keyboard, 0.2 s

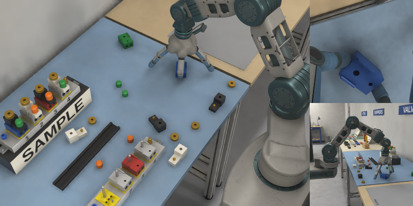R 91 1121 1102, 0 100 0, -10 0 -100, 50, tips 0 -34 156, 108 0 151, 0 35 157, -109 0 150. Base. Camera 1149, 0 77 64, 100 0 0

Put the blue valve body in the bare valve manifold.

> a4 r15 s17 x14 index -2 0 0 ring 4 0 2
